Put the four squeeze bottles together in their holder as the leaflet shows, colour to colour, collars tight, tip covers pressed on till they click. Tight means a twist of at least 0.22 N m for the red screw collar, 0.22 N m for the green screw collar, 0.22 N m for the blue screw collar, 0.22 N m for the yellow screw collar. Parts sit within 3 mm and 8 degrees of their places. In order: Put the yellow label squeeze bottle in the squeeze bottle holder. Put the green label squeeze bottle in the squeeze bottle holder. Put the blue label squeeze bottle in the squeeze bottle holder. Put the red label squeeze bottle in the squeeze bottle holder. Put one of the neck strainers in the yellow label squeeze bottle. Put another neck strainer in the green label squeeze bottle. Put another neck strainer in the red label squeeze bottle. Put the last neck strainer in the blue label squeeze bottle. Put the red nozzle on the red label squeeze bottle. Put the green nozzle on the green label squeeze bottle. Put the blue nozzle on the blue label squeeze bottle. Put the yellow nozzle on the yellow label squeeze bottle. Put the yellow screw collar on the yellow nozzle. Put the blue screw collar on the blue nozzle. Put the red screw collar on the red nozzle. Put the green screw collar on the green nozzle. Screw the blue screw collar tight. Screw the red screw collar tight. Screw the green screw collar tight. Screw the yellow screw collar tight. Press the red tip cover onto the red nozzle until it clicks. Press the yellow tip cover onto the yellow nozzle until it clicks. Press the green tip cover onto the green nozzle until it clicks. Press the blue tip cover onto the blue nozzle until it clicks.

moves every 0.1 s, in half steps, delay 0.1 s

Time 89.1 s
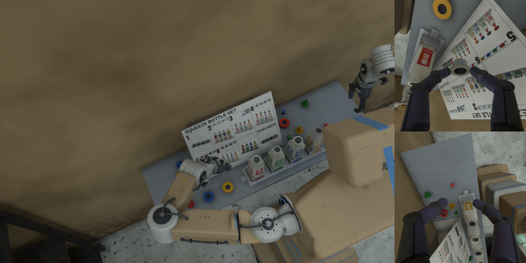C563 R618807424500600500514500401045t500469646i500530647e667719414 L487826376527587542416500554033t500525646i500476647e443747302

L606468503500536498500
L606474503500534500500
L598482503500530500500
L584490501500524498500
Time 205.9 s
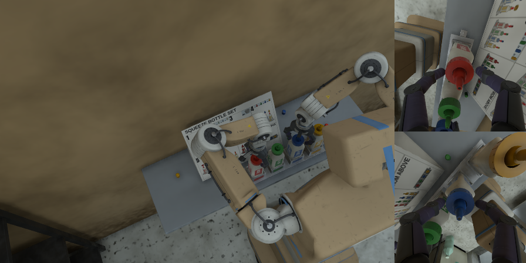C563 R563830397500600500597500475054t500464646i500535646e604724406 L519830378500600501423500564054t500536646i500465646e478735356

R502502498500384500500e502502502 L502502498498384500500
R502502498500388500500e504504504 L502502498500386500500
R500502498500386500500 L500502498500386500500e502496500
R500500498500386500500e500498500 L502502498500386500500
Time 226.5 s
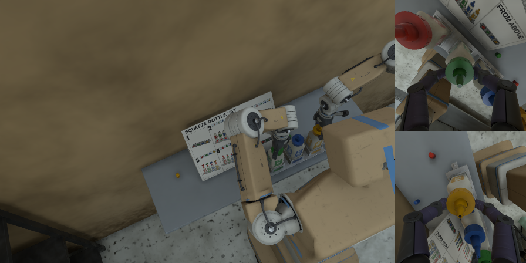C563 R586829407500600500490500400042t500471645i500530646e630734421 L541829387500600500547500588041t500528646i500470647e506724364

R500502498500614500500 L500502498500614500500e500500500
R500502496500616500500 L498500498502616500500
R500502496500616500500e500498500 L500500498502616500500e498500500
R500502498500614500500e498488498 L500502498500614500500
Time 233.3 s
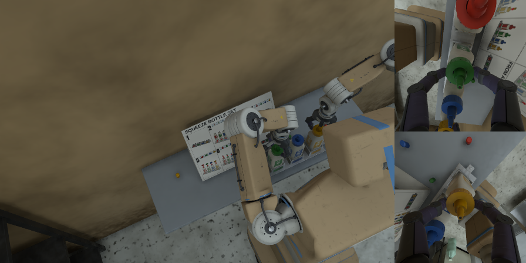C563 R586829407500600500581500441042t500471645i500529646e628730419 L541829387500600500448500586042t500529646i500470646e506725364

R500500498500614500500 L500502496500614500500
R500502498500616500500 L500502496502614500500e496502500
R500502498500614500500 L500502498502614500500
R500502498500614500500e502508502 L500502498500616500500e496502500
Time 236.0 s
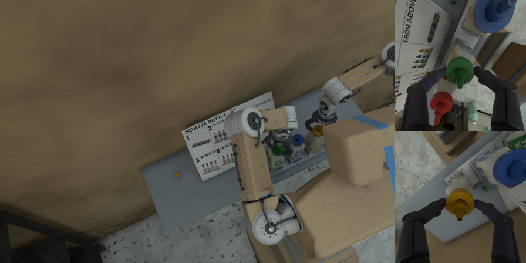C563 R586830407500600500404500527045t500469646i500531646e631737421 L541829387500600500579500438046t500531646i500469647e506724364

Rt500497500 Lt500505500
Ri500502500 Lt500503500i500498500
Lt500501500
R500502498500476500500t500499500i500501500 L500502498500476500500
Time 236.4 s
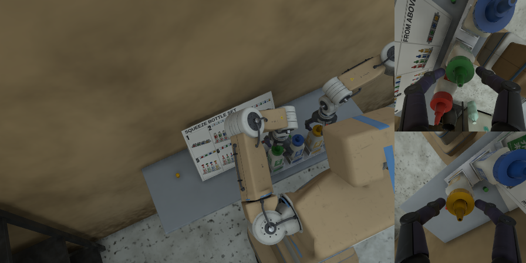C563 R586830407500600500404500527052t500465646i500534646e631737421 L541829387500600500579500438055t500536646i500465647e506724364

R500502498500432500500 L500502498500432500500
R500500498500398500500 L500502498500398500500
R500500496500388500500e496478496 L500502498500388500500
R500500496500386500500 L500502498500386500500
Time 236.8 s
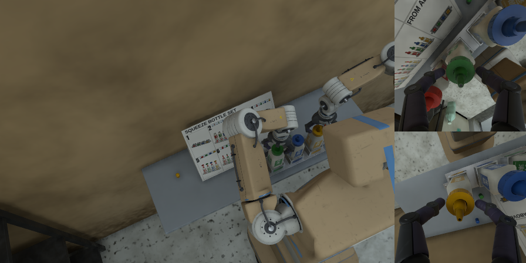C563 R586830407500600500401500486054t500464646i500535646e630736421 L541830387500600500597500475055t500536646i500465647e504727364

R500502498500386500500 L500502498500386500500
R500502498500386500500 L500500498500386500500
R500502498500388500500 L500500498500388502500
R500500498500386500500e493480493 L500502496500386500500
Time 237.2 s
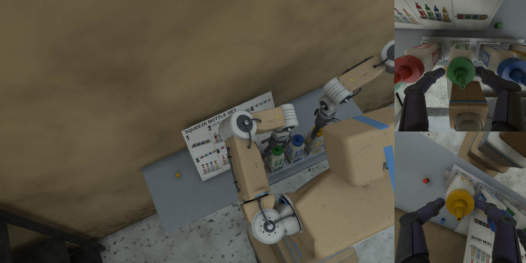C563 R586830407500600500443500418054t500464646i500535646e629733420 L541829387501600500584500554055t500536646i500465647e500732365

R500500498502386500500 L500502498500386500500
R500502498502386500500 L500502498500386500500
R502502498500388500500 L500502498500388500500e498516502
R502500498500386500500 L500502498500386500500e502500500
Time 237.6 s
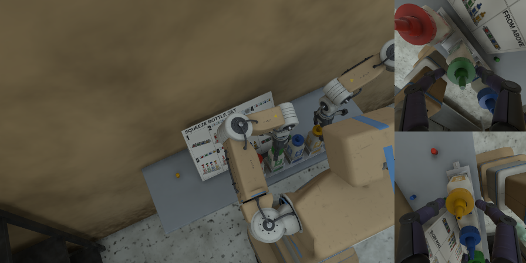C563 R586830407500600500531500405054t500464646i500535646e628729419 L541830387500600500508500600055t500536646i500465647e498738366

R500500498500384500500 L500502498500386500500e502498500
R500502498500386500500 L500502496500386500500e504496500
R500502498500386500500 L500500498500386500500
R500502498500386500500 L500500498500384500500e502494498
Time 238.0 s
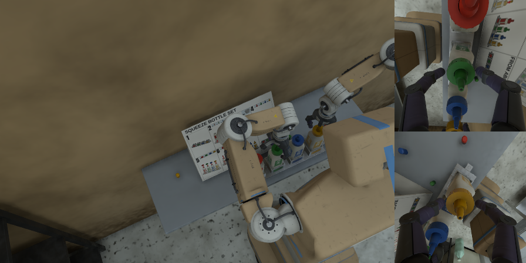C563 R586830407500600500586500449054t500464646i500535646e627726418 L541830387500600500440500580055t500536646i500465647e498737366

R500500498502386500500e493480489 L500502498500386500500
R500500498500386500500 L500502498500386500500e500498500
R500500498500386500500e496492498 L500500498500386500500e500498500
R500502498500384500500 L500502498500384500500e500498500
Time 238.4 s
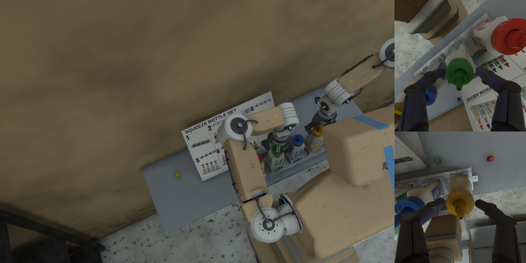C563 R586829407500600500596500528054t500464646i500535646e625723416 L541829387500600500401500511055t500536646i500465647e498737366

R500502498500386500500 L502502498500386498500e500494498
R500502498500388500500e504504502 L502502498500388498500
R500500498500386500500 L500502496500386500500e500500500
R500500500500410500500 L500500498500410500500
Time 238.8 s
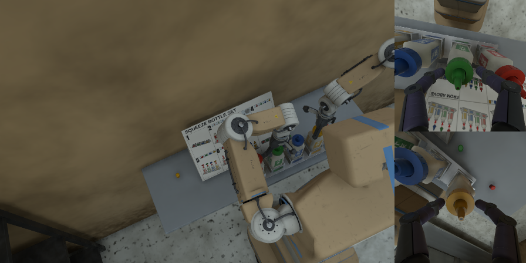C563 R586830406500600500544500590054t500464646i500535646e625723416 L541830387500600500425500434055t500536646i500465647e498737366

R500502498500454500500 L500502498500454500500
hold
L500502498
Rt500504500i500495500 Lt500495500i500505500
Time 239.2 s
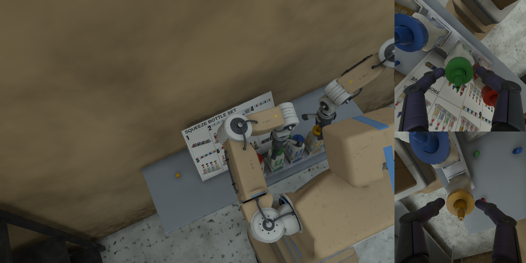C563 R586830407500600500505500600054t500464646i500535646e624722416 L541830387500600500457500410055t500536646i500465647e498738366

hold
Rt500505500 Lt500495500i500505500
Rt500504500i500495500 Lt500495500i500505500
Lt500495500i500501500
Rt500511497i500482495 Lt500496499i500507498
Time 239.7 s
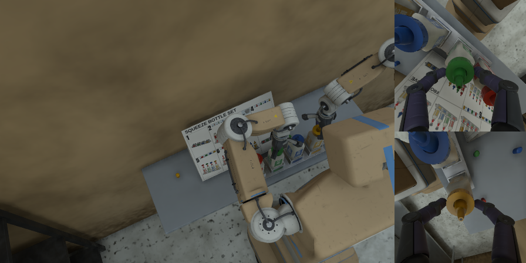C563 R586830407500600500505500600046t500468646i500531646e624722416 L541830387500600500457500410046t500531646i500469647e498738366

Rt500520494i500470490 Lt500488497i500521494
Rt500523492i500466487 Lt500481494i500533488
R500500498500524500500t500524492i500466487 L500500498500524500500t500478492i500535487
R500500498500568500500 L500500498500568500500t500476492e506480499
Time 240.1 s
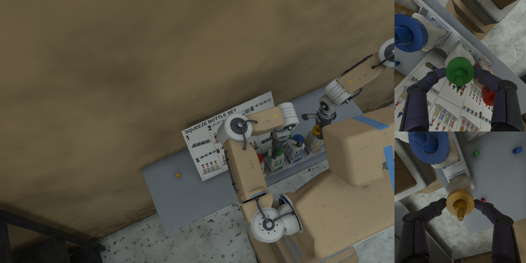C563 R586830407500600500505500600042t500470645i500529646e624722416 L541830387500600500457500410042t500530646i500471646e498738366

R500502498500602500500 L500502498500602500500i500534487
R500502496502612500500 L500502498500612500500
R500502496500614500500 L500502498500616500500
R500502498500612500500 L500500498502612500500e512474497
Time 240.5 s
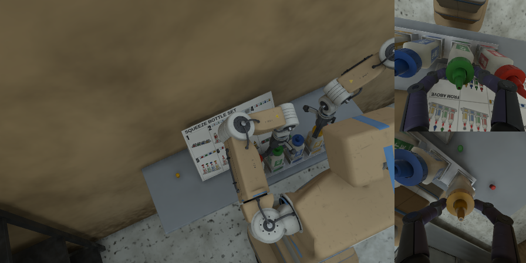C563 R586830407500600500562500578042t500470645i500529646e626725417 L541830387500600500412500452041t500529646i500471646e500734365

R502502498500616500500 L500500498502616500500
R500502498500616500500 L500502496500616500500
R500502496500614500500 L500502496500614500500e516474495
R500502498500614500500 L500500498500614500500
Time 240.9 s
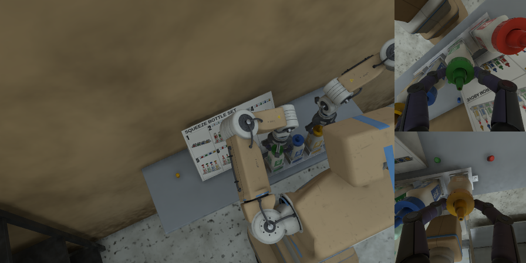C563 R586830407500600500600500508042t500470645i500529646e628729419 L541830387500600500405500531041t500529646i500471646e502730365

R500500498500614500500 L500500498500614500500
R500502498500616500500e502510502 L500502498500614500500
R500502498502616500500 L500502498500616500500e506490499
R500502496502614500500 L500500496500614500500e496502500
